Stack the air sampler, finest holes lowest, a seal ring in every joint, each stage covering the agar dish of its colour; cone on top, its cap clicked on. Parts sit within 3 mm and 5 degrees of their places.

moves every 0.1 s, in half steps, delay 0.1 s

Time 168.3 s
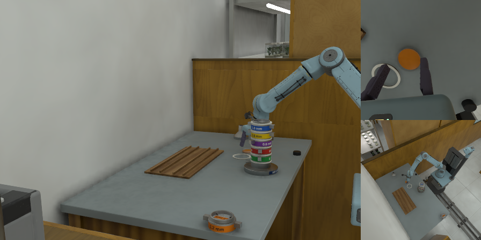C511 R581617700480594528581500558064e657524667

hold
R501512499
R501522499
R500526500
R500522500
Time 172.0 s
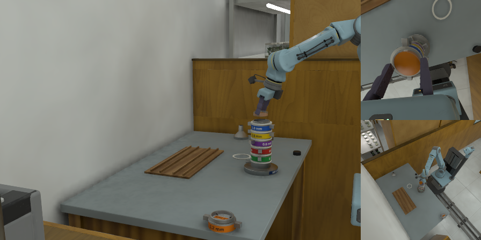C511 R579569637471594518553500585055e671494633

R500502492
hold
hold
R500510500
R500518500
R500518500
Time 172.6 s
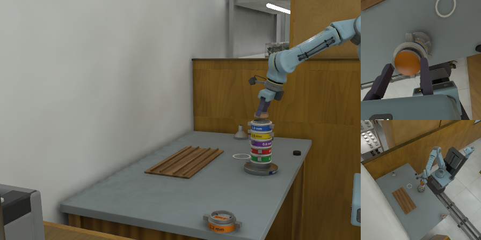C511 R579570635471594518552500586055e670494632

R501516501
R500512500
R500510500
hold
hold
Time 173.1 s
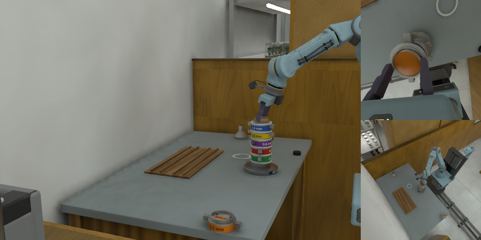C511 R579574635471594518552500586055e669494633

hold
R500500500500500500507
hold
hold
hold
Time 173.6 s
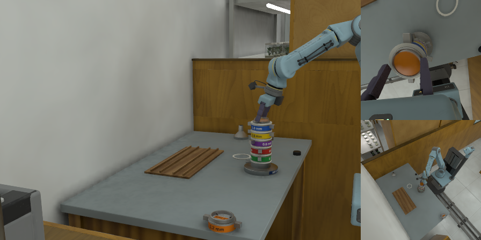C511 R579574635471594518552500586062e669494633

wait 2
R501484501500500500510
R501470501
R494466486500498500500
R481472464500494500500
R468486437500490500500
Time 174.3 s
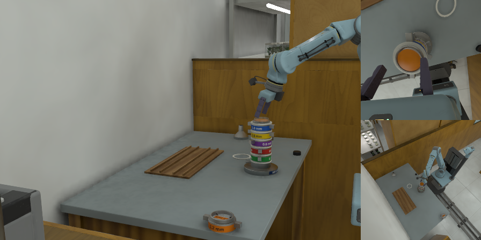C511 R579569634471594518551500586072e670493631

R460500416500486500500e456506492
R455514409500484500500e445510496
R455524406500484500500e436514494
R455530406500482500500e432518492
R457534410500482500500e429522493
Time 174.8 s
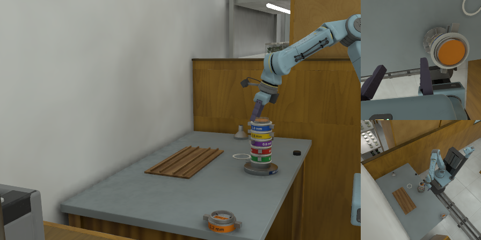C511 R568570612469594514540500592072e657495628

R458536412500482500500e427526491
R457540410500480500500e426530487
R458542412499478501500e425532484
R458542412499480501500e424536480
R460544413500480500500e422540476
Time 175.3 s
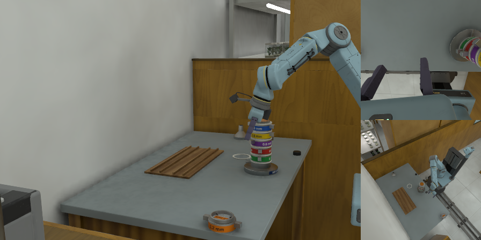C511 R556581588467594508523500597072e637502625

R458546412500478500500e423544472
R459544414499480501500e429546468
R460546413499480501500e429550463
R458546412500480500500e430554458
R458546412500480500500e432556456
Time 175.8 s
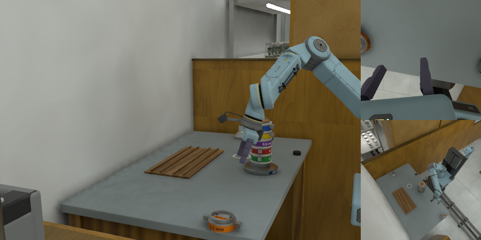C511 R545593564466594501504500600072e616515616

R459544414500480503500e441556452
R459540414500480503500e445558448
R460538410500482500500e447562442
R458536412500484500500e454562437
R457532410500484500500e459564431
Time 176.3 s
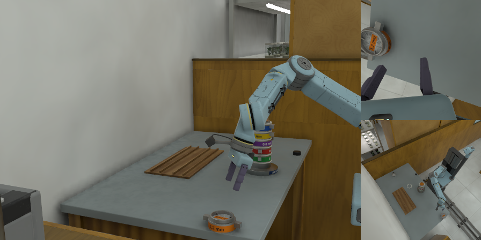C511 R532606537466594495484499599072e597535598

R459526414499486501500e465562431
R466516427499488501500
R476508446500492500500
R487502472
R495502493499498501500
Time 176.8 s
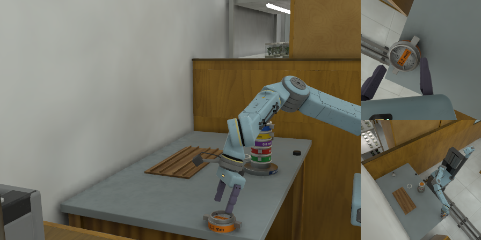C511 R524611519467594492474499597072e591546584

hold
hold
R500510500
R500522500
R500526500
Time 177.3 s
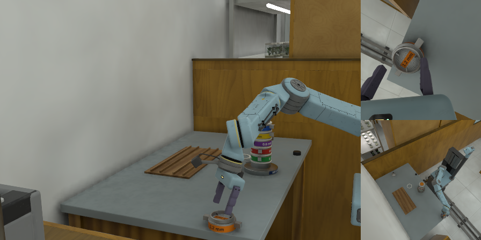C511 R523613518467594491473499596072e590548584

R500522500
R500518500
R500512500
R500506500
R500502500
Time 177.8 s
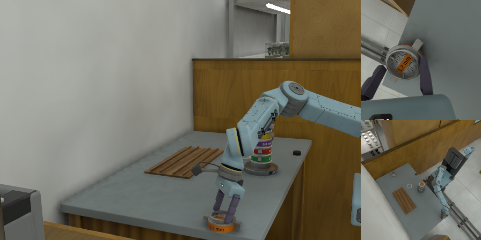C511 R523617518467594491473499596072e590549584

hold
hold
R500500500500500500487
hold
hold
hold
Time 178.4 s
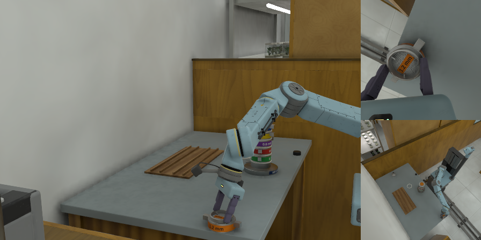C511 R523618518467594491473499596064e590549584

hold
R500500500500500500491
hold
hold
R500488500
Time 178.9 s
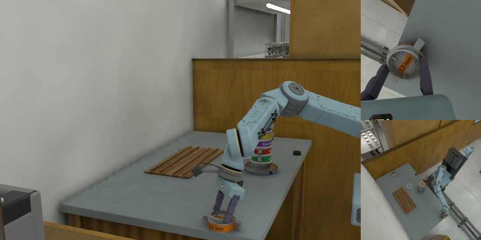C511 R523618518467594491473499596064e590549584

R502478504
R510472519500502500500
R518474543500504500500
R529466566500506500500e520452564
R537460582499506499500
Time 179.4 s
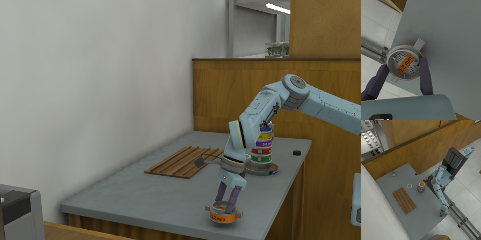C511 R526612524466594492475499597064e592544588

R539456589499508499500
R539454589500508500500
R539450586500508500500
R539448589500510500500e555444568
R539446589501510499500e557450565
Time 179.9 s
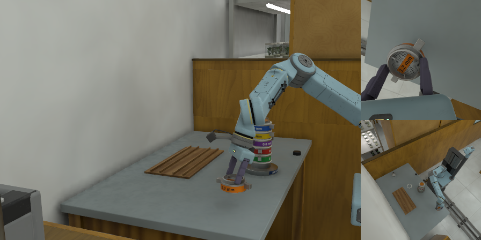C511 R536599548466594494482500598064e603527608

R539446586501510499500
R539442586500510500500
R537444584499510499500
R537444587499510499500e571458550
R537444584500510500500e570464544
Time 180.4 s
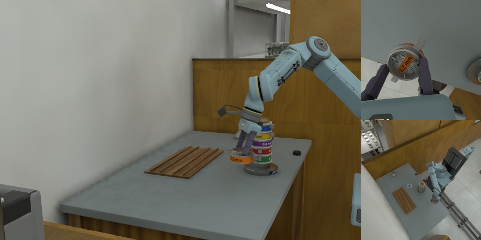C511 R547585571466594497491500600064e621513623

R537444584500510500500e574464537
R539444586500510500500e577466534
R536446586500510500500e574472531
R537448587500510500500e575476530
R539450589500510500500e575480527
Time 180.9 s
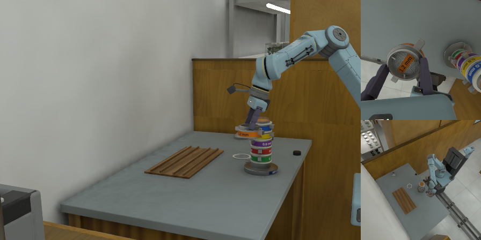C511 R557570594465594501500500600064e641504634

R539454589500510500500e574486526
R540460593500510500500e569490527
R541468596500508500500
R540482593500508500500
R540494590500508500500
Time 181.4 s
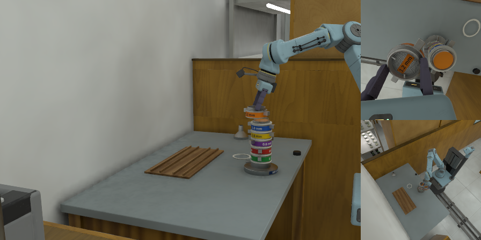C511 R568560619465594503509500600064e661500642

R531508571
R523516553501504499500
R510512528e512510516
R505504507e502508510
R500500500e500502503
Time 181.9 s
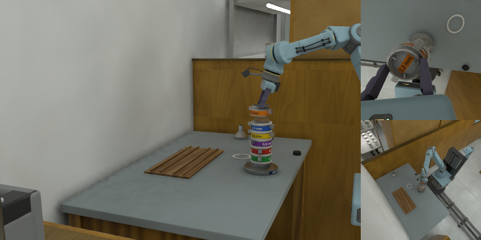C511 R575562634466594505513499599064e671502648

hold
R501500501499500501507
R505504510
R508508518
R508512515
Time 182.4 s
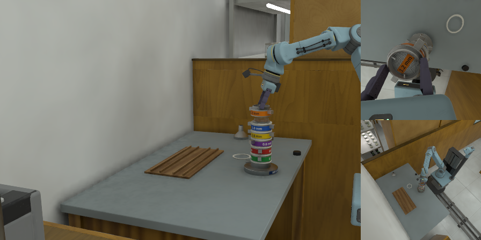C511 R576562635466594505513499599064e672503649

R505514510
R502516504
R500518500
R501516499
R500514500
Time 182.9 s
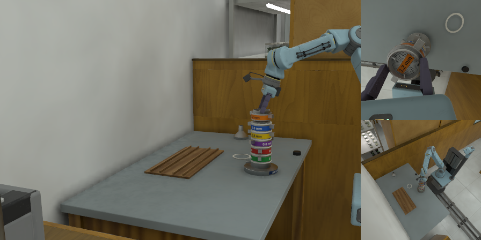C511 R576567637466594505513499599064e673504651

R500508500
R500504500
R500502500
R500504500
hold
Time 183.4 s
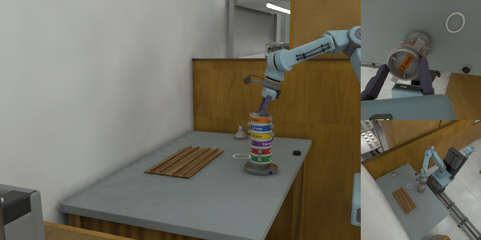C511 R576569637466594505513499599064e672505651

hold
hold
R500500500500500500510
hold
hold
hold
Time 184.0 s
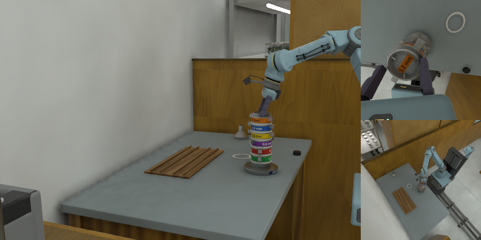C511 R576569637466594505513499599072e672505652

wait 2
R501484501
R497468506
R480470517500502500500
R461482532500504500500
R443496551500508503500e454526521
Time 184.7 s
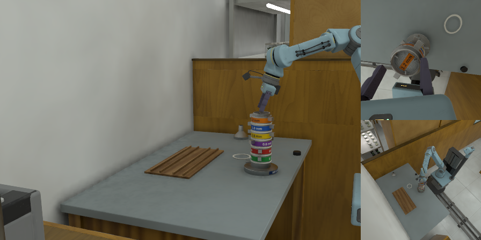C511 R575564639466594505513499599072e672504651

R437510570500510503500e448538531
R444530584500510503500e454542536
R461546586502512504500e471542538
R482564583503514505500e487542539
R496578577503512505500
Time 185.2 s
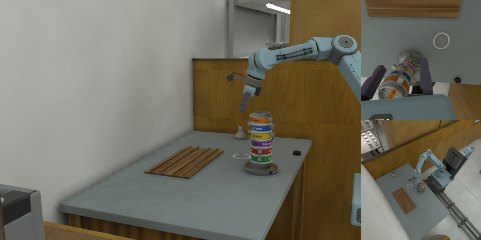C511 R561569658464593508522500598072e660514659

R508586569500512506500
R515590562500512506500
R521592554502512504500e510536533
R523594550502512504500e510538533
R524596545502512504500e507538531
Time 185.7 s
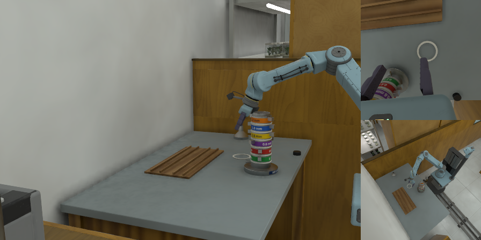C511 R563595677462591515534499594072e662527671

R523594540502510504500e504536528
R517576532500508503500e501532523
R511556523501506501500e498528517
R506530511e498516509
Re500504503
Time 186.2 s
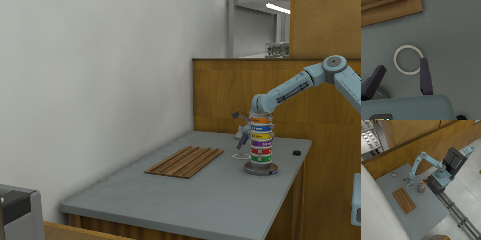C511 R568615686461590519541499591072e662534676

hold
hold
R499516501500500500460
R499530501500500500460
R500534500500500500460
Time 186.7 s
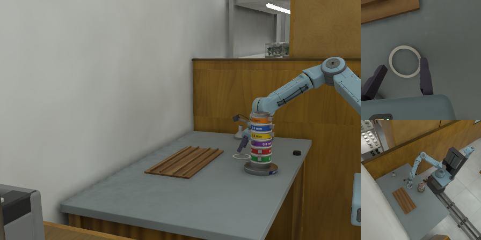C511 R568618686461590519542499591065e661535677

R500526497500500500460
R500522500
R500516503
hold
hold
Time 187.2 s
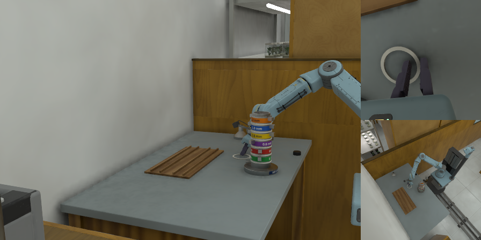C511 R568625686461590519542499591019e659538678

hold
R500500500500500500481
hold
hold
hold
hold
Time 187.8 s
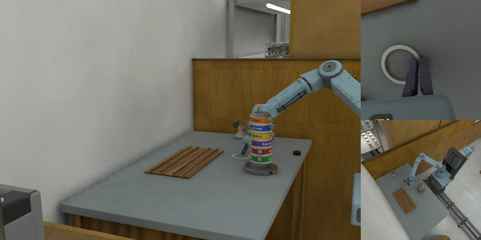C511 R568624686461590519542499591005e659538678

hold
hold
hold
R500490500
R500476500
R501458496e512478489
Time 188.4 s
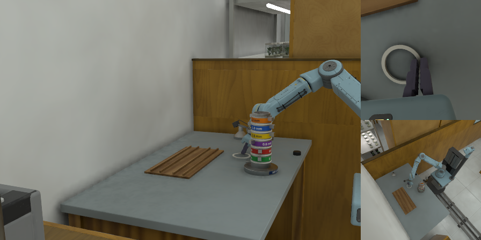C511 R568622686461590519542499591004e660537677

R504444490500502500500e515468484
R506422481503502500500e515448471
R506406473504504498500e516436461
R507398466503504497500
R509400463503504497500
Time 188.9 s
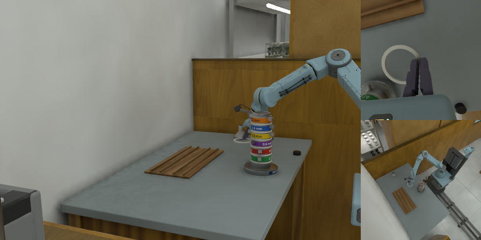C511 R569603681462590522544497590004e663526671

R510398458504504498500
R512402457505504497500e520440445
R512402454505504497500
R512404451504504498500
R513410444504504498500
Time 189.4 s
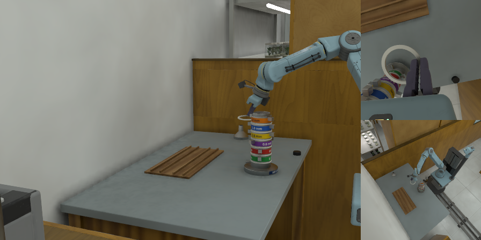C511 R572575669464589527547493588004e669508656

R515416438503504497500e518452432
R517424427503504497500e517456430
R520438418504504498500e517456424
R522472412505504497500
R521506414503504497500
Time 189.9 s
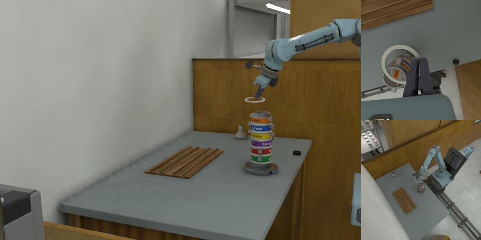C511 R577555650467589531550488586004e674495636

R515530435501504499500
R510538458
R505528480
hold
hold
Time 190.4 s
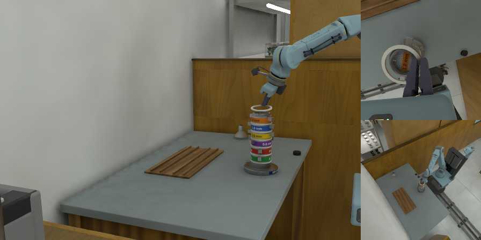C511 R580562637468589533552487585004e673490624

hold
R500508500
R500516500
R500518500
R501514501
R500510503
